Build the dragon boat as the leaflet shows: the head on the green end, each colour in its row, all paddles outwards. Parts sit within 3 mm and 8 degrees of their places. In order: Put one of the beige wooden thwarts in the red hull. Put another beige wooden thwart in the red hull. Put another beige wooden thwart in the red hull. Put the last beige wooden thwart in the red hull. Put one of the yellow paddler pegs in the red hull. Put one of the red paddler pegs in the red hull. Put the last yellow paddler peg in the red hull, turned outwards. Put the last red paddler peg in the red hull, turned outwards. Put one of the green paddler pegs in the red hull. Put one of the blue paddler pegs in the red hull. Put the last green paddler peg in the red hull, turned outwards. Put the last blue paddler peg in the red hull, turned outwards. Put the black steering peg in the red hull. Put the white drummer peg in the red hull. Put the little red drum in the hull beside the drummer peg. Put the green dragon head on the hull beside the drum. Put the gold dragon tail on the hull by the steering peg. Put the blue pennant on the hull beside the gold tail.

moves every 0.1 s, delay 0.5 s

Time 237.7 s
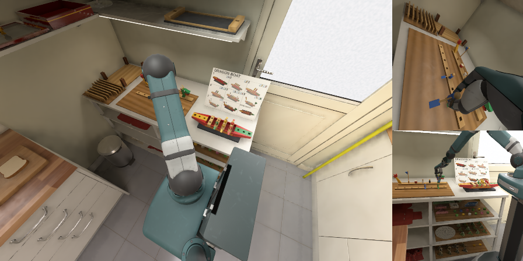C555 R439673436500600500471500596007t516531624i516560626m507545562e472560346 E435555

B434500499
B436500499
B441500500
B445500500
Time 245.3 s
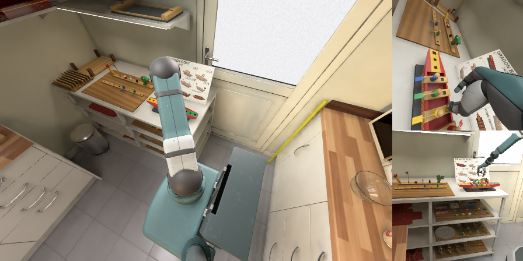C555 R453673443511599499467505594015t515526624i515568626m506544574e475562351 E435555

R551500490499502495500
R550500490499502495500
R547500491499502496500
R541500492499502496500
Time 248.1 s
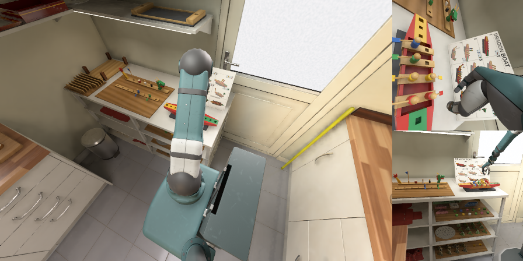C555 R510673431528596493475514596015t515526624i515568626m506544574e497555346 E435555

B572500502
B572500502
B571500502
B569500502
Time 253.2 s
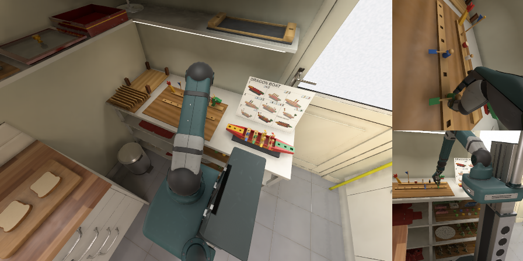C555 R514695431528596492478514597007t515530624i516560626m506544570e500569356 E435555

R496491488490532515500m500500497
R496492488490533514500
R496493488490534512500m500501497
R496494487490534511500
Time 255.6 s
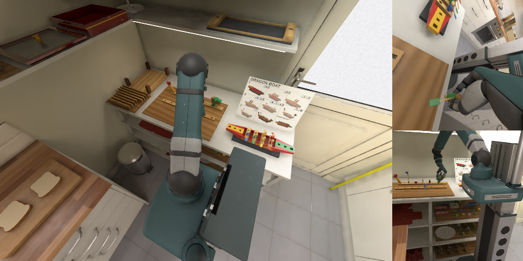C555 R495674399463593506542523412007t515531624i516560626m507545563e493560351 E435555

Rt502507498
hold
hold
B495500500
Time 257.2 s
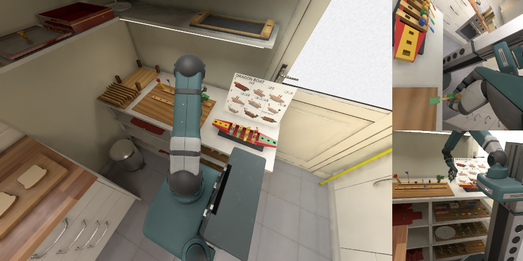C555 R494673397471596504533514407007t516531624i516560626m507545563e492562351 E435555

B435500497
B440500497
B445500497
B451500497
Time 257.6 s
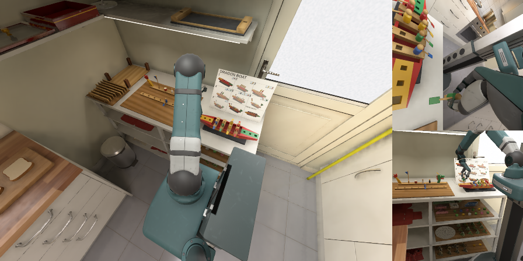C555 R494673397471596504533514407007t516531624i516560626m507545563e492562351 E435555

B458500498
B467500499
B476500499
B485500499
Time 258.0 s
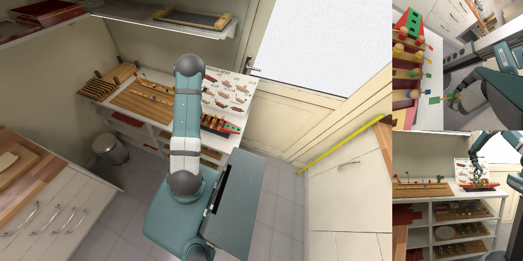C555 R494673397471596504533514407007t516531624i516560626m507545563e492562352 E435555

hold
hold
hold
Rt500507499i501491497
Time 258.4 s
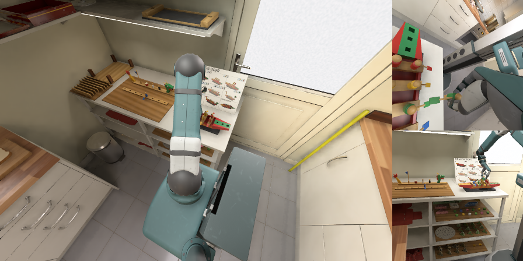C555 R494673397471596504533514407007t516531624i516560626m507545563e492562352 E435555

hold
hold
hold
hold
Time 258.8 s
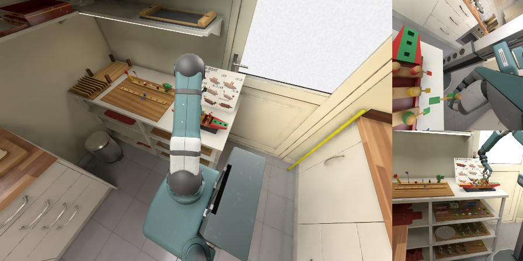C555 R494673397471596504533514407007t516531624i516560626m507545563e492562351 E435555

hold
R501501506
R503502515500501499500
R505503527501502499500
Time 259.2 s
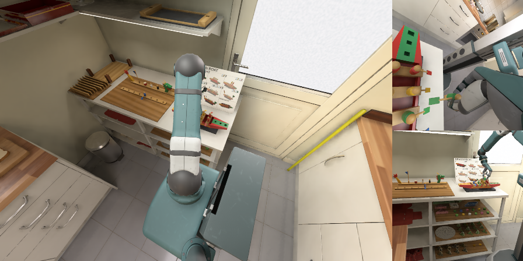C555 R494673397471596504533514407008t516530624i516560626m507545563e492562352 E435555

R507505538501503499500
R508506542501503499500
R508507541502503499500
R507508536502503499500
R505509528501502499500
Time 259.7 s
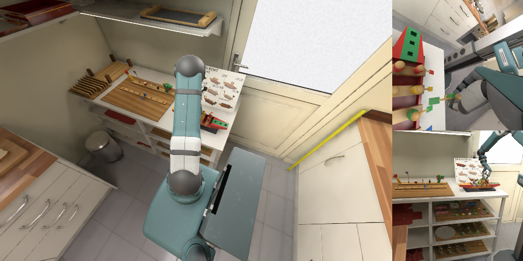C555 R495673402472596505532514406008t516530624i516560626m507545563e493566355 E435555

R503512518501501499500
R502513508
R501511503
R501508501
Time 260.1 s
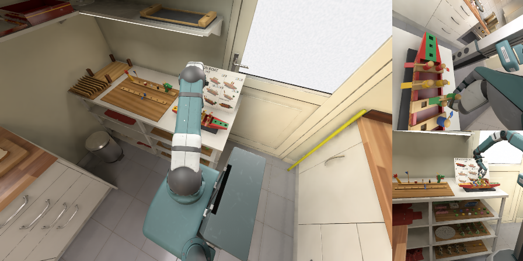C555 R498676419473596507528515405008t516530624i516559625m507545563e494582363 E435555

R500505500
hold
hold
hold
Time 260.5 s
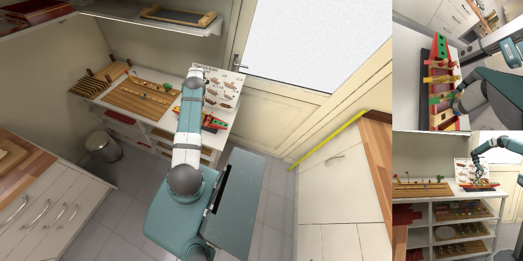C555 R499681426474596508527515405007t516530624i516559625m507545563e495592366 E435555

Rt499508498i501493498
hold
hold
R500496500
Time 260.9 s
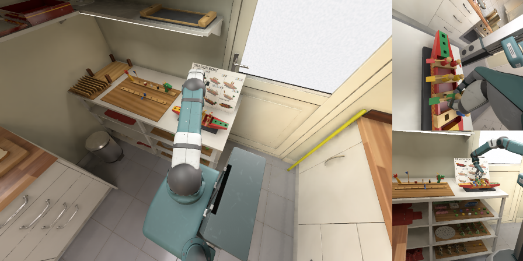C555 R499683426474596508527515405007t516531624i516559625m507545563e495592366 E435555

R500493500
R500493499
R500495499500500500500
R500497500
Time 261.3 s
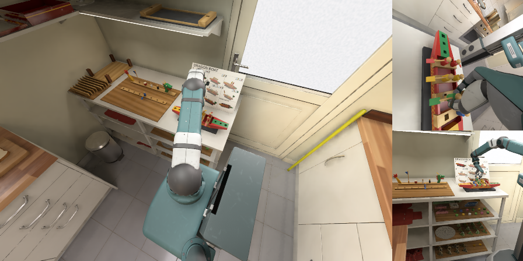C555 R499683426474596508527515405006t515531624i516559625m507545563e495592366 E435555

Rt502507498
hold
hold
R500495500
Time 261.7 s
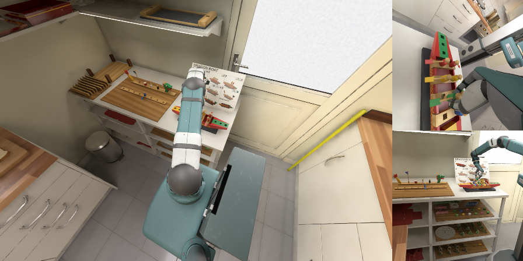C555 R499680426474596508527516405006t514531624i516559625m507545563e495590366 E435555

R500492501
R497493504498501499500
R493497506495502498500
R492500507495501498500
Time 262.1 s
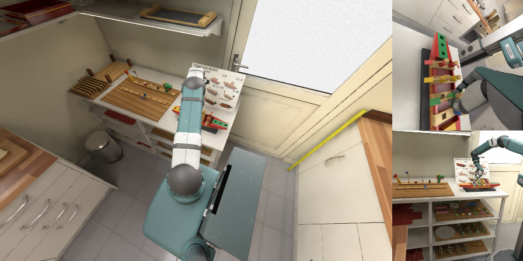C555 R499680426474596508527516405005t515532624i516559625m507545563e495590366 E435555

R494502505496500499500
hold
hold
R501500500500500500500
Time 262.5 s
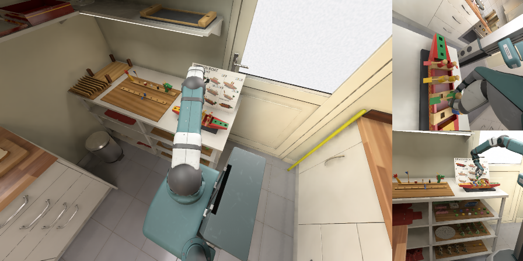C555 R499677427475597507526513404005t516532624i516559625m507545563e494594367 E435555

hold
R500500500
B499500500
B493500502
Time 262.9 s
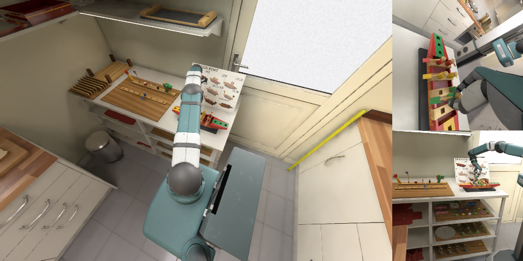C555 R497678429477597502526508404005t516532624i516558625m507545562e493601368 E435555

B485500505
B482500506
hold
hold
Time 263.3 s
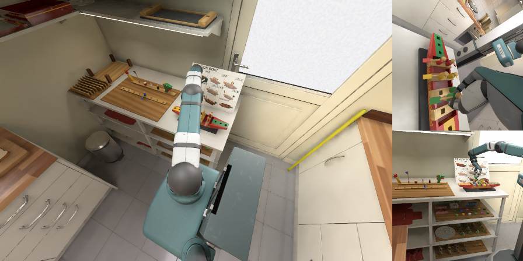C555 R497678429476597502525508404005t516533624i516558625m507545562e493601368 E435555

hold
hold
hold
hold
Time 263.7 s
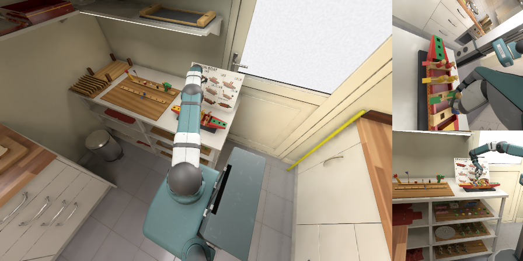C555 R496678429476597502525508404005t516533624i516559625m507545562e492601368 E435555

hold
hold
hold
R500506500499500500500
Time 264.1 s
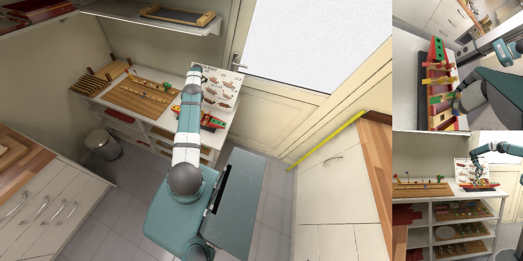C555 R496678429476597502525508404005t516533624i516558625m507545562e492601368 E435555

R499511500
R500512500499500500500
R500508500
R500505500
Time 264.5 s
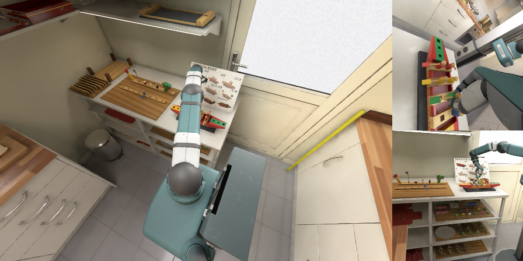C555 R497678429476597502525508404005t516533624i516559625m507545562e493601368 E435555

hold
R500500500
hold
hold
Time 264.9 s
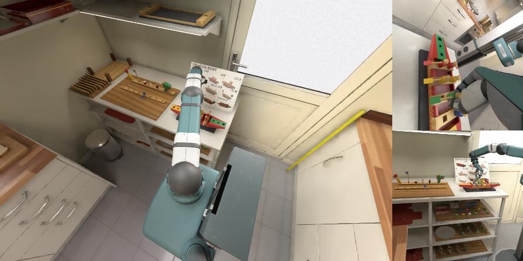C555 R497682429476597501525507404005t516533624i516558625m507545562e493606369 E435555

hold
hold
R500496500
R500493500
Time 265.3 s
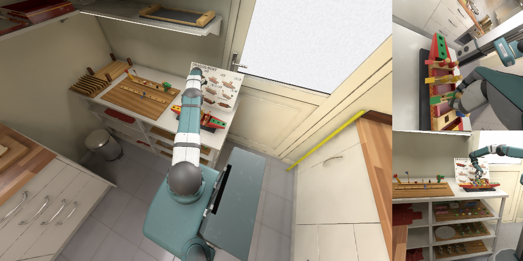C555 R497683429476597501525507404005t516533624i516558625m507545562e493607369 E435555

R500493500
R500494499
hold
R500499500
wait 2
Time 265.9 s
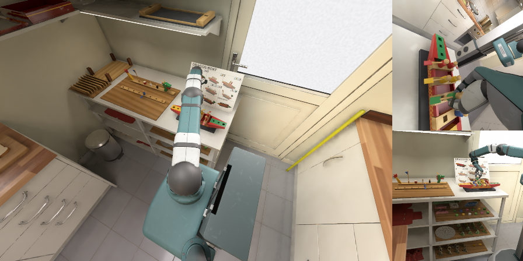C555 R497680429476597501525507404005t516533624i516558625m507545562e493605369 E435555

R501502500500498502500
R502505500500495504500
R502507500500496503500
R501507500500498502500
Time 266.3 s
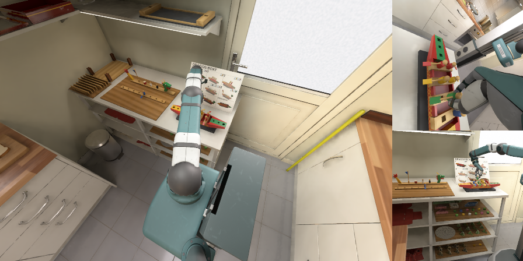C555 R497680429476597501525507404005t516533624i516559625m507545562e493604368 E435555

R500504500
hold
hold
hold
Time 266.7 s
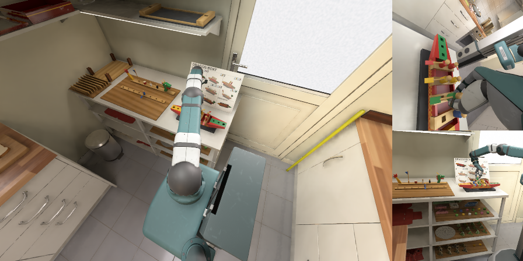C555 R497681429473596499530508405005t516533624i516559625m507545562e493606369 E435555

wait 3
R500497500
R500493500
R500492500
R500494500
hold
hold
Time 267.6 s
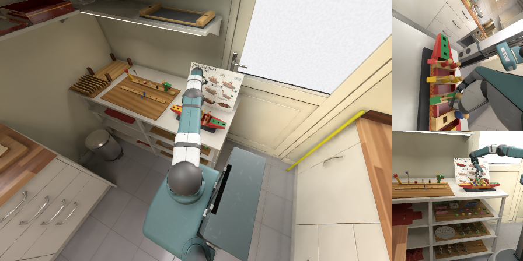C555 R497682429472596499530508405005t516533624i516559625m507545562e493607369 E435555

hold
R499494499
R497489498
R490487494500498500500
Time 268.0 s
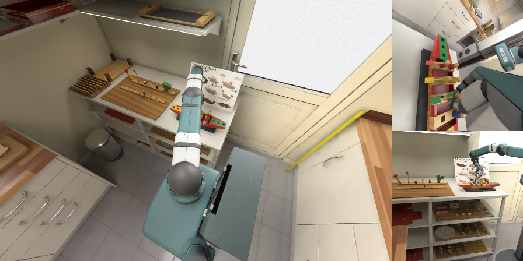C555 R497680429472596499530508405005t516533624i516558625m507545562e493605369 E435555

R480488489500497500500
R468490482500495499500
R458493476500493499500
R454495473500491499500
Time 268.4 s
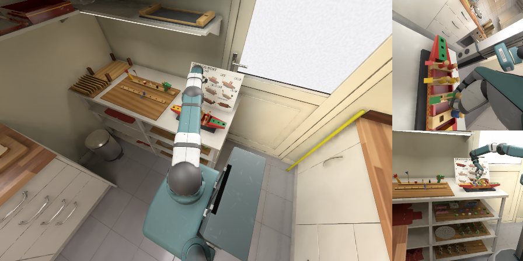C555 R497677428472596499530508405005t516533624i516559625m507545562e493602368 E435555

R454497473499491499500
R455499474499491499500
R456500474500490499500
R456499473500489500500
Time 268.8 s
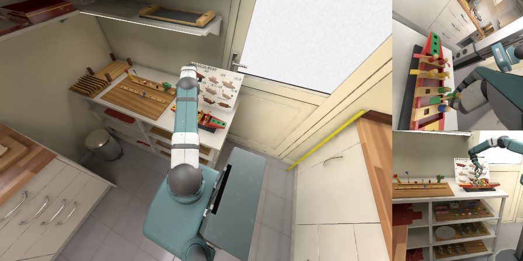C555 R484673421473596498538508408005t516533624i516559625m507545562e485586365 E435555

R455499473499489499500
R455500474499489499500
R456500475500489499500
R457500475500489499500
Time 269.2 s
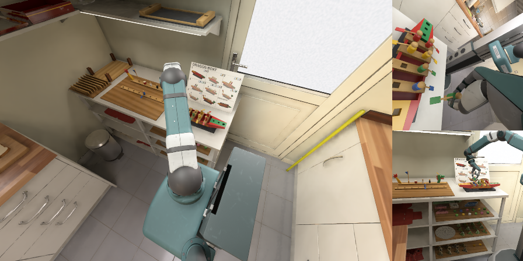C555 R463673409476597494551507414005t516533624i516558625m507545562e473576359 E435555

R457499474500489500500
R458499475500489500500
R461500478500490500500
R468500482500492500500
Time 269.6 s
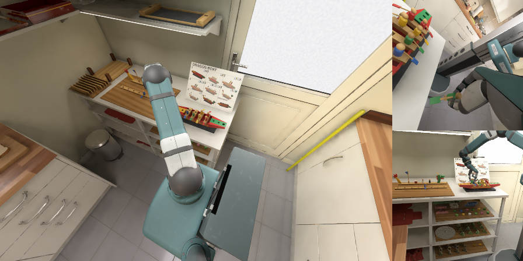C555 R443673397479597490564506424005t516533624i516558625m507545562e460571353 E435555

R475500486500494500500
R484500491500496500500
R491500495500497500500
hold
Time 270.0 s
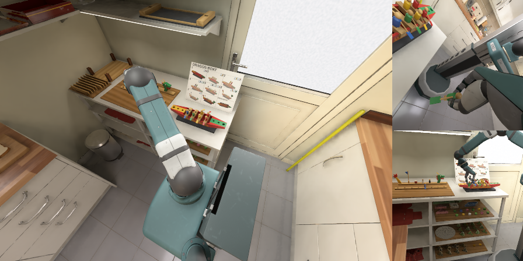C555 R424673386482597487576506435005t516533624i516558625m507545562e449570346 E435555

R500500500
hold
hold
B496500500
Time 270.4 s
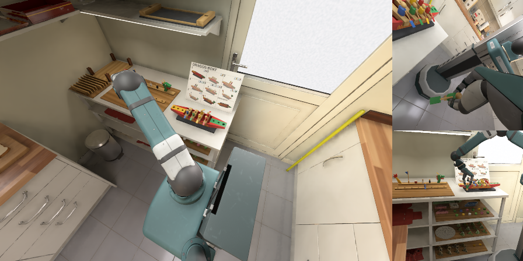C555 R415673381483598486580505441005t516533624i516558625m507545562e443571343 E435555

B486500500
B476500500
R503498499 B476500501
B487500501
B497500494
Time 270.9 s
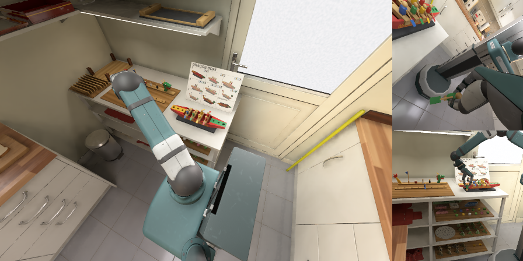C555 R415673381483598486581505441005t516533624i516558625m507545562e444571343 E435555

B501500479
R501500501 B500500462
B500500448
B500500438
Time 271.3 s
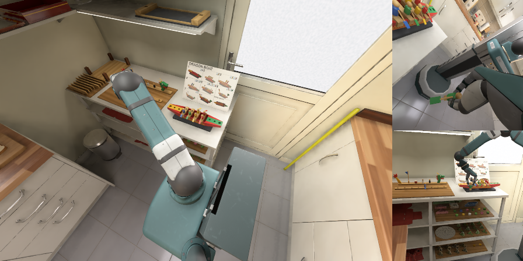C555 R415672382483597486581506441005t516533624i516559625m507545562e442570343 E435555

R500501501 B500500431
B500500429
R502499501500500500500 B500500432
B500500439
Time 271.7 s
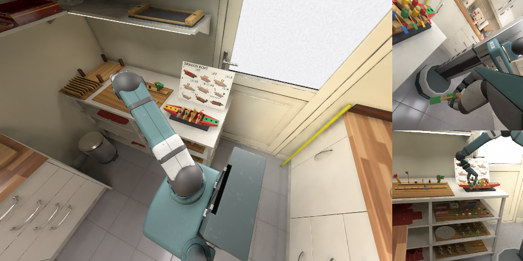C555 R415673382483598486581506441005t516533624i516558625m507545562e445570344 E435555

R499500500 B500500449
R499500499 B500500462
B500500478
R499500498
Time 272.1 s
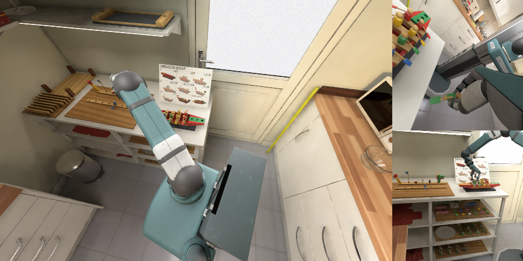C555 R415673382483597486581506441005t516533624i516559625m507545562e445571345 E435555

R498500498
hold
hold
hold
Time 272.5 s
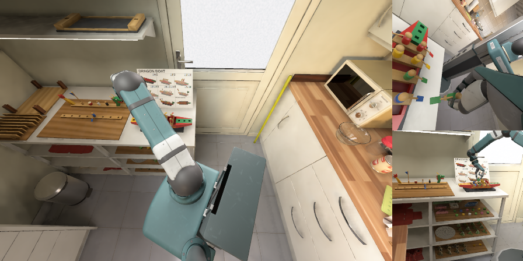C555 R416673382483597486581505441005t516533624i516559625m507545562e444571343 E435555

R502500508500502500500
R505500518500503500500
R510500532500506500500
R513500543500508500500
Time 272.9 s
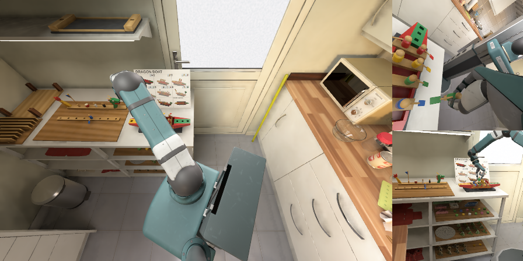C555 R415673381483598486581505441005t516533624i516559625m507545562e443571343 E435555

R513501547500508500500
R512502544500507500500
R509505536501506500500
R507509527501505500500
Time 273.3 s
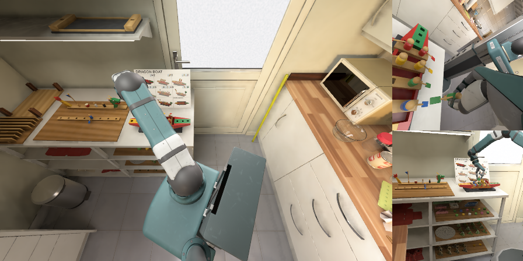C555 R417673387483597486579505438005t516533624i516559625m507545562e445575347 E435555

R504516517
R502521509500501500500
R500518504
R500512501
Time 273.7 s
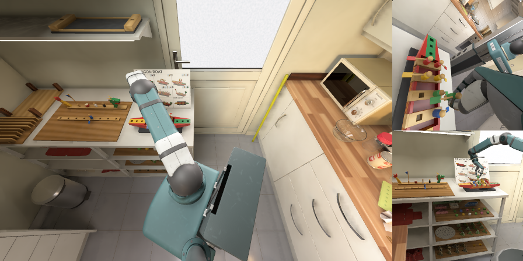C555 R423673406481597488571505430005t516533624i516558625m507545562e449592357 E435555

R500506500
hold
hold
hold
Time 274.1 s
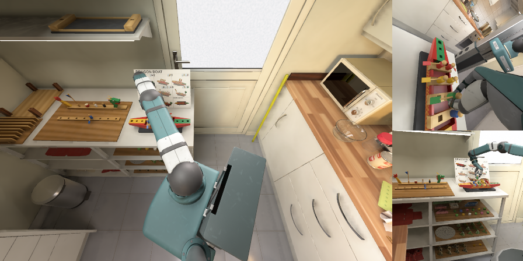C555 R424680413481598488568504427005t516533624i516558625m507545562e450605360 E435555

hold
hold
hold
R501501501
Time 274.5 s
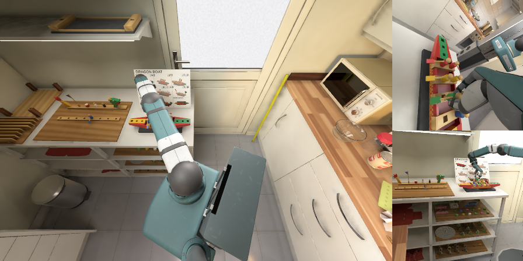C555 R424683413481598489568505427005t516533624i516559625m507545562e450606360 E435555

R503503501500500501500
R503506501
R501507501
R500505500
hold
R500500500
hold
